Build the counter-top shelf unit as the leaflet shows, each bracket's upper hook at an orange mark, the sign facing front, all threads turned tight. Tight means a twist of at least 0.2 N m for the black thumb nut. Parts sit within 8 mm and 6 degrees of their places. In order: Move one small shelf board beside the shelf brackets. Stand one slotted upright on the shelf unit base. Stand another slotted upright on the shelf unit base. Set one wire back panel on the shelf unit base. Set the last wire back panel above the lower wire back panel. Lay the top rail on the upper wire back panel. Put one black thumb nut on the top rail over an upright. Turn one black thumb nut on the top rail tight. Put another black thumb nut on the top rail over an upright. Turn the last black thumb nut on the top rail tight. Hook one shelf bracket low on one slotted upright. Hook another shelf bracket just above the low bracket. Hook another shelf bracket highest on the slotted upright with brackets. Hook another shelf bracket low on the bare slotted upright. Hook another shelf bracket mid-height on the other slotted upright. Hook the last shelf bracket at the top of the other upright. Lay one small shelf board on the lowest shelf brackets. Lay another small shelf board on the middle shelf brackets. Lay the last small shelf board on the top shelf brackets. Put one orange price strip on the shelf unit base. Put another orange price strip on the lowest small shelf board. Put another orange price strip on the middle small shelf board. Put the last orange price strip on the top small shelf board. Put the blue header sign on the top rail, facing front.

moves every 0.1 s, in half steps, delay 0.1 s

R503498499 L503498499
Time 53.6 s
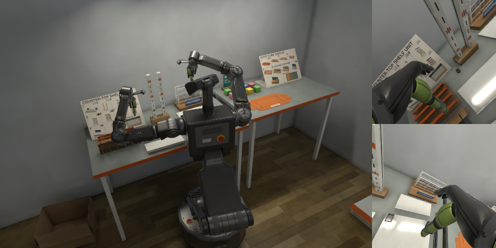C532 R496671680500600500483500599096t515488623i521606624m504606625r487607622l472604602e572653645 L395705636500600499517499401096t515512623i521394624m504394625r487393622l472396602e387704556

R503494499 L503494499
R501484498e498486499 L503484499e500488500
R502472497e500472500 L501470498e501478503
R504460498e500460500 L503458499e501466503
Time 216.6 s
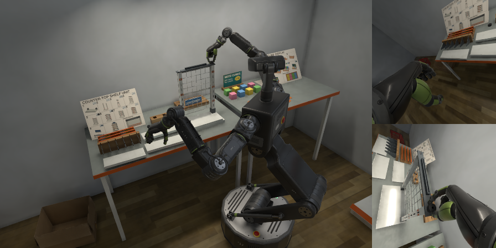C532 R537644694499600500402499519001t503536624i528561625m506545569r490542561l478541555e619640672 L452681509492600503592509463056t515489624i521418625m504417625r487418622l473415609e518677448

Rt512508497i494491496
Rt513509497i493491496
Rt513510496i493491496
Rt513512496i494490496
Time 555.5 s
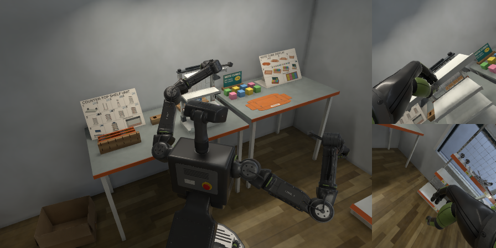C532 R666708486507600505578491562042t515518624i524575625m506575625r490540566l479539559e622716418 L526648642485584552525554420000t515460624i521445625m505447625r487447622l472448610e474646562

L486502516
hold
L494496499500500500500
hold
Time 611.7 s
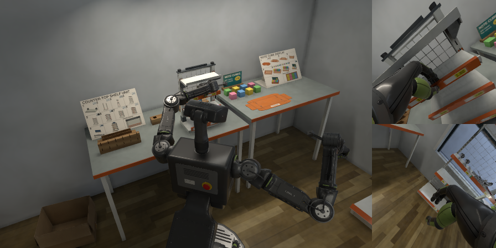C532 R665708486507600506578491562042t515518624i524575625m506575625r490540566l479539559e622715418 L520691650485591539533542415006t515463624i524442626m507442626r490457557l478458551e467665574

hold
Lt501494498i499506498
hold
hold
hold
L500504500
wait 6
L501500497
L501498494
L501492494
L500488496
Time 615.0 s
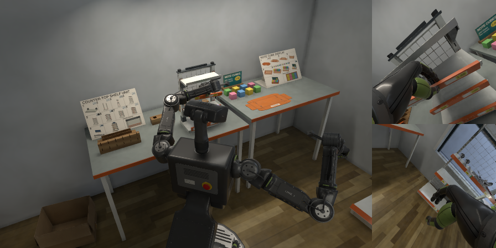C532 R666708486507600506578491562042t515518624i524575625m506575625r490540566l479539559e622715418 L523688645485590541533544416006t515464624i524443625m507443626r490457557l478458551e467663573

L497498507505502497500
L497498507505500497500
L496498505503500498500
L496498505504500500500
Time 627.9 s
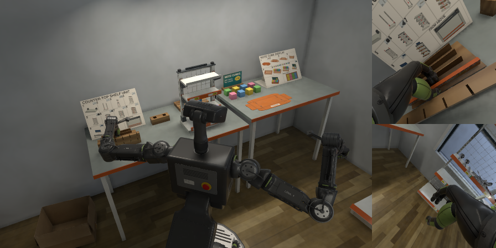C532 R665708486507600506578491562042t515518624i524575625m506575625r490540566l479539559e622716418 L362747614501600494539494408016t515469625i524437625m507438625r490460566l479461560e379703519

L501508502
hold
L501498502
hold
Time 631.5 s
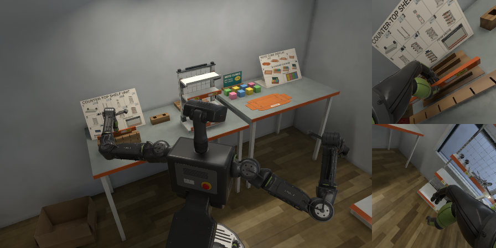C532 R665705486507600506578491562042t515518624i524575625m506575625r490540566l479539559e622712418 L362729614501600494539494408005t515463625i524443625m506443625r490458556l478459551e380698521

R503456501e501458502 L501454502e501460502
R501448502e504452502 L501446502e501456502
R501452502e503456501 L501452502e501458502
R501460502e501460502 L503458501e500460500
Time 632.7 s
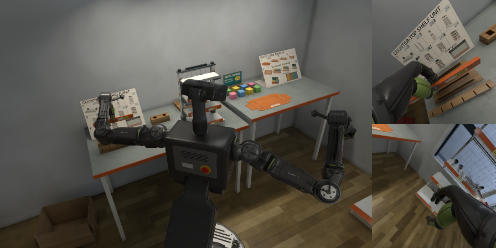C532 R665678486507600506578491562042t515518624i524575625m506575625r490540566l479539559e623686419 L362702614501600494538494408005t515463625i524443625m506443625r490458556l478459551e380672521

R503464501e499464498 L501464502e500464500
R503462501e500462500 L501460502e501464502
R501460502e500460500 L503456501e500460500
R501462502e500460500 L503460501e500458500
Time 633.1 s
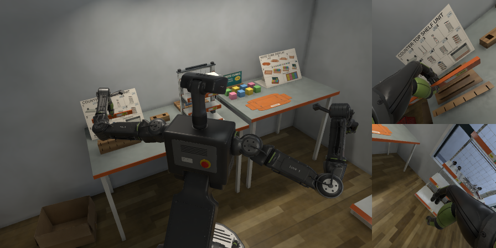C532 R665670486507600506578491562042t515518624i524575625m506575625r490540566l479539559e623677419 L362694614501600495538495408005t515463625i524443625m506443625r490458556l478459551e380664521

R501464502e500462500 L501462502t502488496i498507497r500499499e500462500
R503462501e500464500 L500460500e500464500
R503462501e500464500 L502462499e500462500
R501462502e500462500 L503462501e500462500
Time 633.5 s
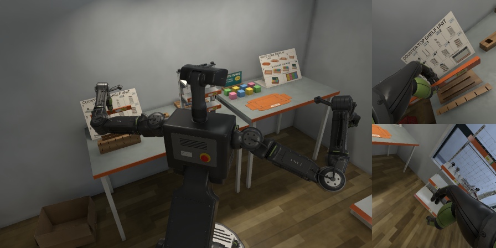C532 R665662486507600506578491562042t515518624i524575625m506575625r490540566l479539559e623669419 L362686614501600494538494408005t515463625i524443625m506443625r490457556l478458551e380656521

R500466500e499464498 L501464502e500462500
R500472500e496468498 L501468502e500466500
R502480499e495476496 L500480500e501472497
R503490501 L502490499
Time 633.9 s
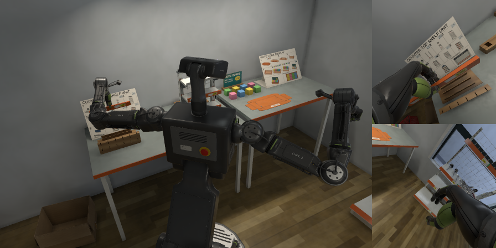C532 R665655486507600506578491562042t515518624i524575625m506575625r490540566l479539559e622662418 L362678614501600495538494408005t515463625i523443625m506443625r490457556l478458551e380648521

L502498499
hold
hold
hold
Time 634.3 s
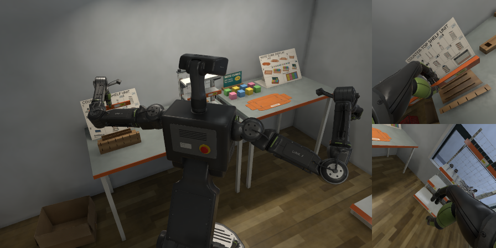C532 R665655486507600505578491562042t515518624i524575625m506575625r490540566l479539559e622662418 L362679614501600494538494408005t515463625i523443625m506443625r490457556l478458551e380648521

L528494507
L558490514501500502500
L584488519503500501500
L600488518503498501500
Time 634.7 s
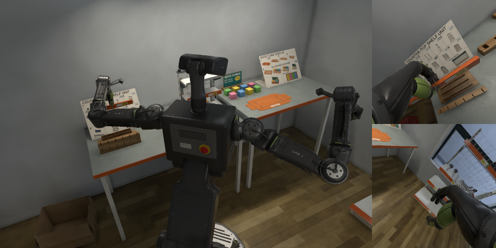C532 R665655486507600506578491562042t515518624i524575625m506575625r490540566l479539559e622662418 L373677616501600496538496408005t515463625i523443625m506443625r490457556l478458551e380647522

L609488513503498501500
L612488511503500501500
L612488506503500501500
L613486504503500501500
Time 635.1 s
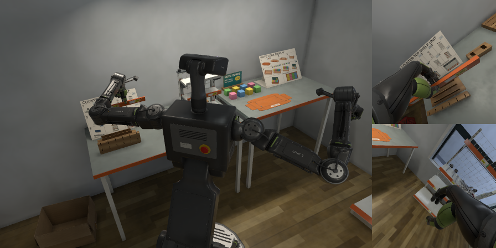C532 R665655486507600505578491562042t515518624i524575625m506575625r490540566l479539559e622662418 L397675619500600498539499408005t515463625i523443625m506443625r490457556l478458551e381644526

L612484499503500501500
L612482499503500501500
L611480498503500501500
L610476496503500501500
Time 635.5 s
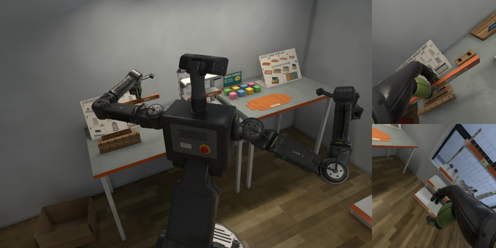C532 R665655486507600505578491562042t515518624i524575625m506575625r490540566l479539559e622662418 L418673618499600501539501408005t515463625i523443625m506443625r490457556l478458551e385640535

Re499500498 L609476494503500501500e533462557
L610476496503500501500t501488496i499506498
L609472499
L609476499502500499500
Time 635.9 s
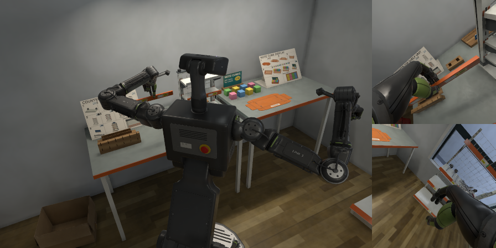C532 R665655486507600505578491562042t515518624i524575625m506575625r490540566l479539559e622662418 L442668618498600503540504408005t515463625i524443625m506443625r490457556l478458551e393631548

L609472501503500501500
L606472505503500501500
L607470510503500501500e583454559
L605468515503500501500e589454553
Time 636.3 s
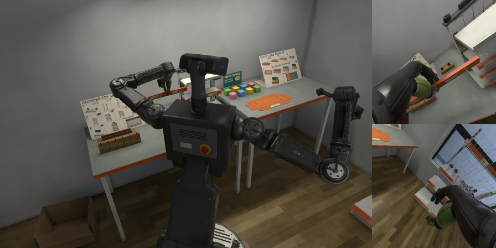C532 R665655486507600505578491562042t515518624i524575625m506575625r490540566l479539559e622662418 L466663618497600505540506408005t515463625i524443625m506443625r490457556l478458551e409622562

L604466521503500501500e596460549
L603470526504500500500e599468543
L600474533504500500500e602474536
L597474539504500500500e606480531
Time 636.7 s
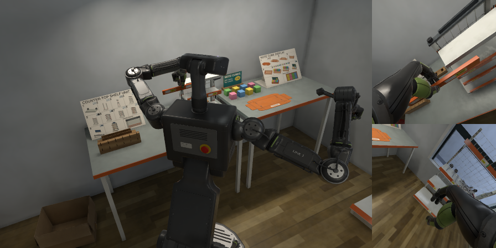C532 R666655486507600505578491562042t515518624i524575625m506575625r490540566l479539559e622662418 L492656625496600508540509409005t515463625i524443625m506443625r490457556l478458551e430615571

L595478547506500501500e609486525
L592486554e610494519
L586496560504500500500e609504513
L579502560504500500500e607510507
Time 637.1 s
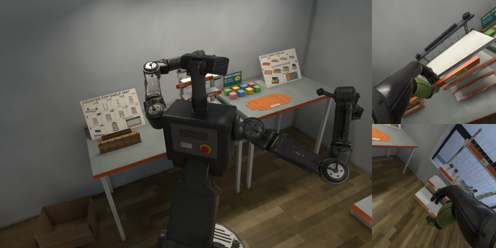C532 R666655486507600505578491562042t515518624i524575625m506575625r490540566l479539559e622662418 L513653636495599510540511409005t515463625i524443625m506443625r490457556l478458551e454613576

L561506550504500500500
L543504535504500500500
L519502519
hold
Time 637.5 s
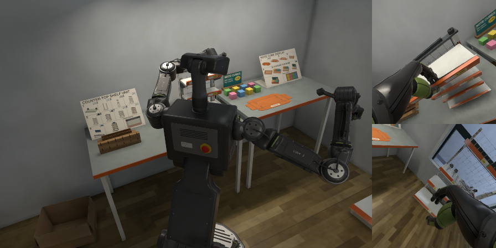C532 R666655486507600505578491562042t515518624i524575625m506575625r490540566l479539559e622662418 L523655644495599511540512409005t515463625i524443625m506443625r490457556l478458551e469616576

hold
hold
hold
hold
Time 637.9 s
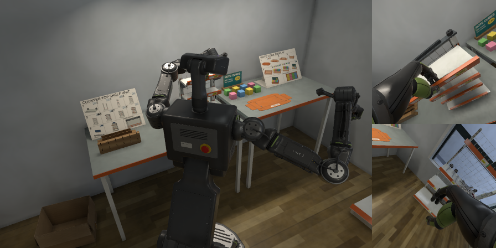C532 R666655486507600506578491562042t515518624i524575625m506575625r490540566l479539559e622662418 L523655645495599512540513409005t515463625i524443625m506443625r490457556l478458551e469616576

hold
hold
L493498497
hold
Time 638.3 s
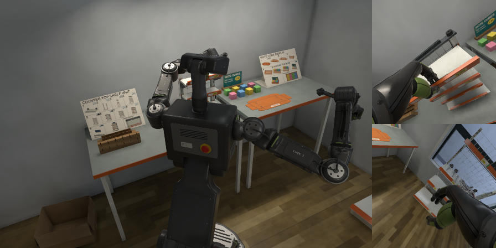C532 R666655486507600505578491562042t515518624i524575625m506575625r490540566l479539559e622662418 L523655644495599512540513409005t515463625i524443625m506443625r490457556l478458551e468616576

hold
hold
Lt500489497m500505498
L497498502501500502500t500491497
L494502506i499505498
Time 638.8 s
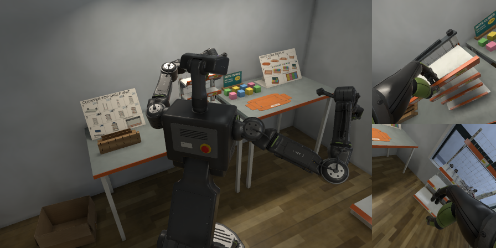C532 R666655486507600505578491562042t515518624i524575625m506575625r490540566l479539559e622662418 L523655644495599512540513409005t515463625i524443625m506443625r490457556l478458551e468616576

L495504508501502502500t501492497m500504498
L495504508501502502500i499504499r500499500
L495504508
L495504508501500502500r500500501l500500501
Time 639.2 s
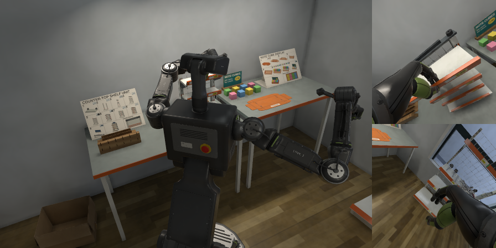C532 R666655486507600505578491562042t515518624i524575625m506575625r490540566l479539559e622662418 L523656646493599513539514409006t515463624i523443625m506443625r490457556l478458551e469617576

L494504509t500492498
L494502509501502502500
L494500509
L494498509
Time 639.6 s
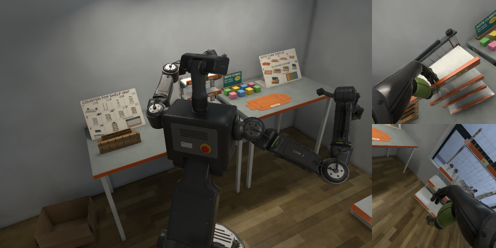C532 R666655486507600505578491562042t515518624i524575625m506575625r490540566l479539559e622662418 L522657649492599513538515409006t515464625i523443625m506443625r490457557l478458551e470618576

L493496507t501492498
L493498504
L495500503497500499500
L495500503496500498500
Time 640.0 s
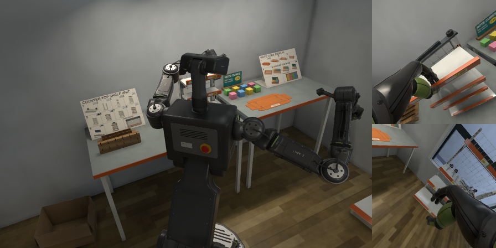C532 R666655486507600505578491562042t515518624i524575625m506575625r490540566l479539559e622662418 L521657650492599513538515409006t515464625i523443625m506443625r490457557l478458551e471619576

L496500500496500498500
L496502500496500498500
L496502500496500498500
L497502499496500498500
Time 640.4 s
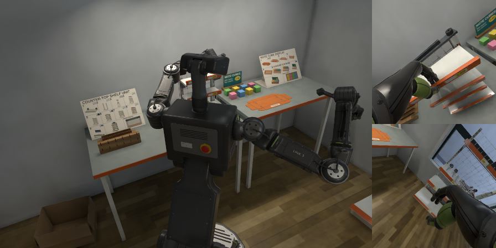C532 R666655486507600505578491562042t515518624i524575625m506575625r490540566l479539559e622662418 L521658651494599509538511408006t515464625i523443625m506443625r490457557l478458551e471619576

L496504498496500498500
L496506498496500498500
L496506498496500498500
L498506497
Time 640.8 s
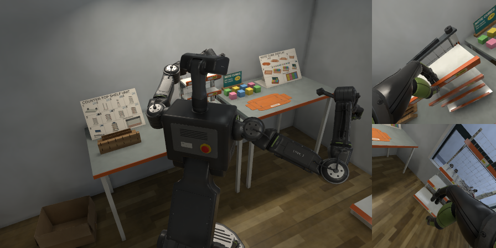C532 R666655486507600505578491562042t515518624i524575625m506575625r490540566l479539559e622662418 L521659651495600506539508408006t515463625i523443625m506443625r490457557l478458551e471620576

L498506497497500499500
L497502499497500499500
hold
hold
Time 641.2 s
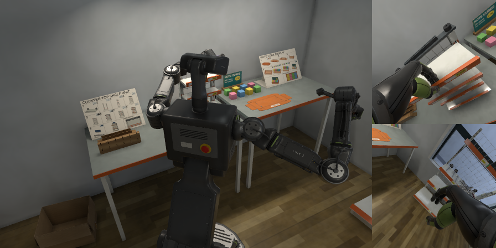C532 R666655486507600506578491562042t515518624i524575625m506575625r490540566l479539559e622662418 L521661651496600504539506408006t515463625i523443625m506442625r490457557l478458551e472620576

hold
L496500498
hold
hold
L499498503
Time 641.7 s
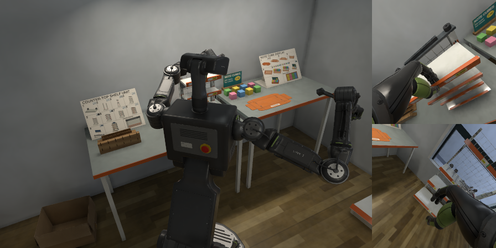C532 R666655486507600505578491562042t515518624i524575625m506575625r490540566l479539559e622662418 L521661650496600505539506408006t515463625i523443625m506442625r490457557l478458551e472621576

L500498504t501493498i500504499m500503499
L499500503t500498500i500501500m500501500
L497500502t500501500i500499500m500499500
Lt500503500i499497500m500497500
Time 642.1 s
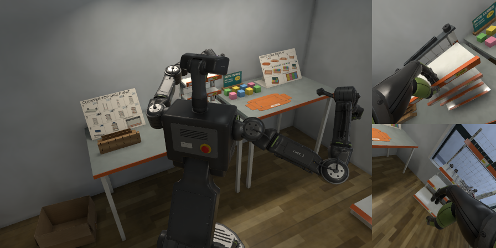C532 R666655486507600506578491562042t515518624i524575625m506575625r490540566l479539559e622662418 L521661651496600504539506408007t514465625i524442626m506442625r490457557l478458551e473621576

Lt500504500i500495500m500495500
L497498499i500496500m500497500
Lt500502500
Lt500502500r500502502l501501502
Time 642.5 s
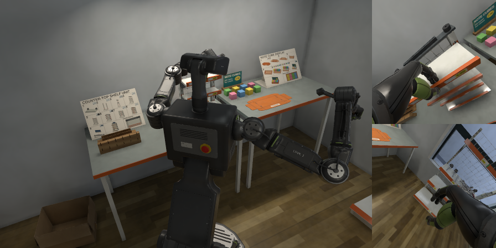C532 R666655486507600505578491562042t515518624i524575625m506575625r490540566l479539559e622662418 L521661652496600504539506408015t514468625i523438625m506438625r490457557l478458551e473621576

Lt501501499r500503504l500501503
Lm500499500r500502506
L496494498r500501505l501503503
L496478498r500500504l501501505
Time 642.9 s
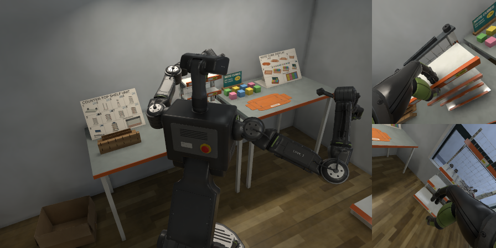C532 R666655486507600505578491562042t515518624i524575625m506575625r490540566l479539559e622662418 L522661651496600504539506408016t515469624i523438625m506438625r490460561l478460554e473621576

L497462495r500499503
L504454476r500500502
L503458456t500499500r500500502e481468493
L469470446500502500500l500500501
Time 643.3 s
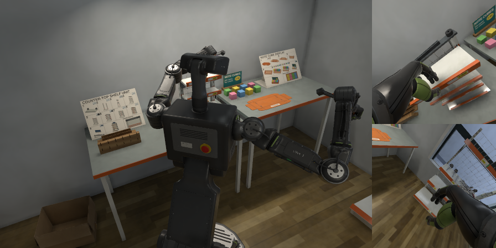C532 R666655486507600505578491562042t515518624i524575625m506575625r490540566l479539559e622662418 L523653648496600505539506408017t515469624i523438625m506437625r490460565l479461559e472616575

L426480444500504500500
L399488450499506498500
L390492455499506498500
L391496456499506498500e384498482
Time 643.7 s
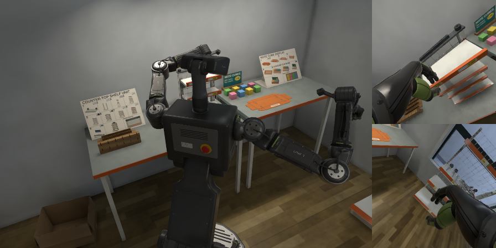C532 R665655486507600506578491562042t515518624i524575625m506575625r490540566l479539559e622662418 L507649637496600506536507407016t515468624i523438625m506437625r490460566l478461560e445613575

L396500456498506501500
L397502455498506501500
L396504456500506500500
L392506458500506500500
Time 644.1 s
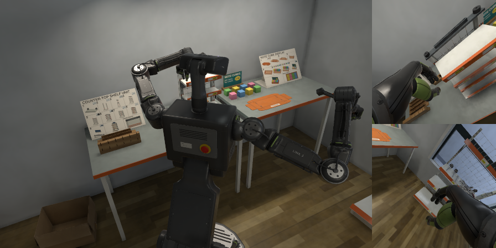C532 R666655486507600506578491562042t515518624i524575625m506575625r490540566l479539559e622662418 L482649627497600507531507405016t515468624i523438625m506437625r490460566l478461560e421616568

L392506458500506500500
L394506457499506498500
L394506457499506498500e414532433
L397506458500506500500e421538429
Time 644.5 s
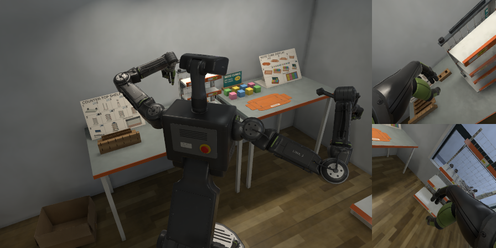C532 R665655486507600505578491562042t515518624i524575625m506575625r490540566l479539559e622662418 L459651618498600507527507404016t515468624i523438625m506437625r490460566l478461560e400623555

L397506458500506500500
L396506456498506501500
L397506458500506500500
L397506458501506502500
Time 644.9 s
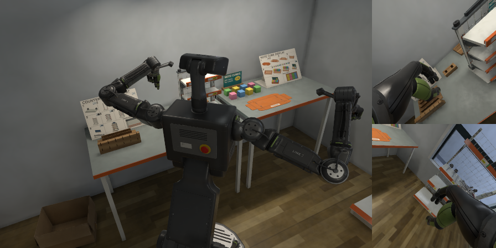C532 R665655486507600506578491562042t515518624i524575625m506575625r490540566l479539559e622662418 L437652609498600507522508403016t515468624i523438625m506437625r490460566l478461560e386636538

L395506459501506502500
L397506458500504500500
L398506459500504500500
L400506460500506500500e490558438
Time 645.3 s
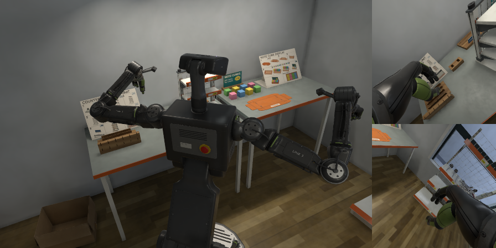C532 R665655486507600506578491562042t515518624i524575625m506575625r490540566l479539559e622662418 L417653601498600508519508402016t515468624i523438625m506437625r490460566l478461560e380649521

L404506463500506500500e496554444
L423504470500504500500e499542456
L445502480500504500500
L472502489
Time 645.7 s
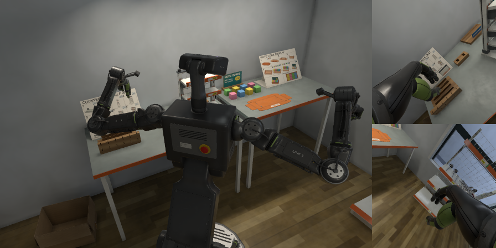C532 R665655486507600506578491562042t515518624i524575625m506575625r490540566l479539559e622662418 L398654593499600509515509401016t515468624i523438625m506437625r490460566l478461560e379658511

L492500498
hold
hold
hold
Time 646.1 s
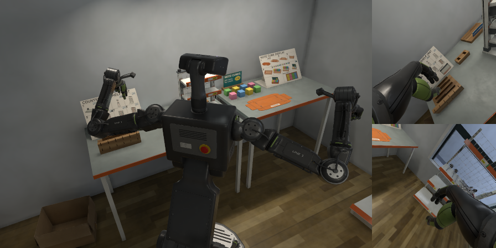C532 R665655486507600506578491562042t515518624i524575625m506575625r490540566l479539559e622662418 L396654593499600509515509401016t515468624i523438625m506437625r490460566l478461560e379658511

hold
L501500502
L502500503
hold
hold
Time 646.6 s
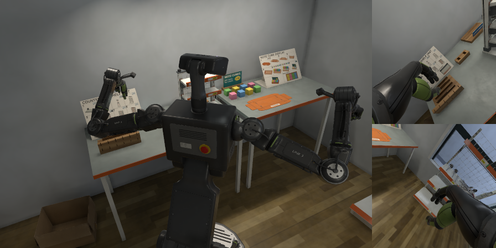C532 R665655486507600506578491562042t515518624i524575625m506575625r490540566l479539559e622662418 L397655593499600509515509401016t515468624i523438625m506437625r490460566l478461560e379658511

hold
B502499502
B507495510
B515489520
B523484531
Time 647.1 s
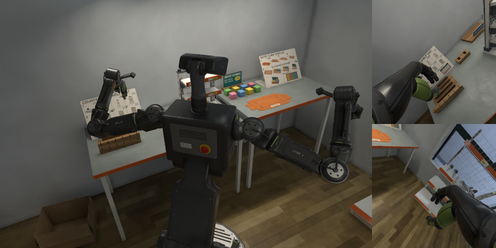C532 R667654492508600506576490564042t515518624i524575625m506575625r490540566l479539559e627662424 L395655591499600509518509402016t515468624i523438625m506437625r490460566l478461560e381658509

B531479540
L510498506 B538475550
B544471558
B548468564
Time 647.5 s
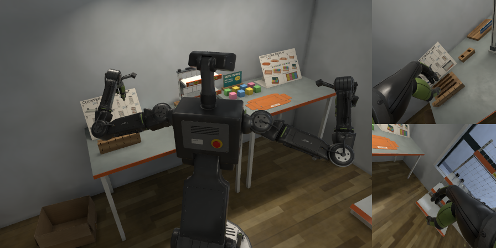C532 R677655521506600507568491573042t515518624i524575625m506575625r490540566l479539559e648662453 L395655587497600508529509405016t515468624i523438625m506437625r490460566l478461560e392658503

B552466569
B556464573
B558463576
B559463576
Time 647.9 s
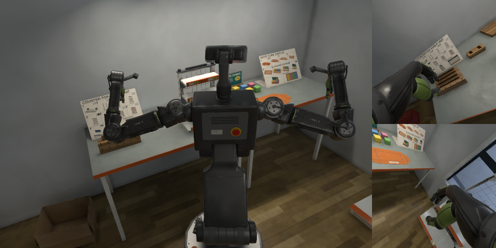C532 R685655581504600508549491587042t515518624i524575625m506575625r490540566l479539559e670662502 L396654577496600508551509415016t515468624i523438625m506437625r490460566l478461560e411658495

B558464576
B556465573
B553466570
B549468564
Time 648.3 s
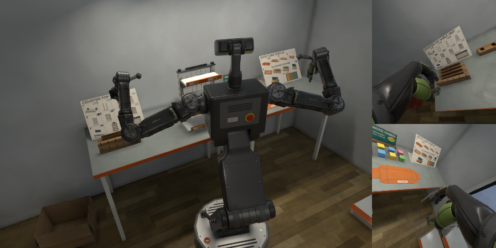C532 R680655630503600508531491595042t515518624i524575625m506575625r490540566l479539559e682662556 L397654570494600506567509426016t515468624i523438625m506437625r490460566l478461560e431658492

B544472557
B537475549
B530479541
B523484532
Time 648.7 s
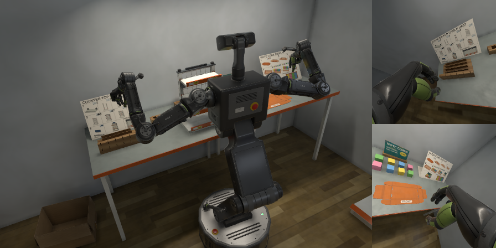C532 R669655671501600508515491599042t515518624i524575625m506575625r490540566l479539559e683662594 L400655565493600505578509438016t515468624i523438625m506437625r490460566l478461560e445658492

B516490521
B507495510
hold
hold
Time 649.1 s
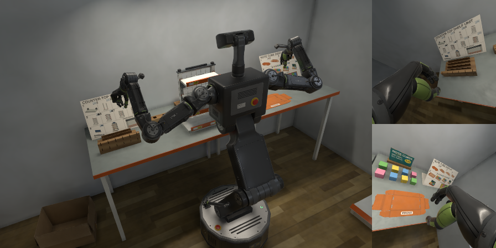C532 R663655683501600509509491599042t515518624i524575625m506575625r490540566l479539559e682662604 L400655562493600505581508442016t515468624i523438625m506437625r490460566l478461560e448658493

hold
hold
hold
hold
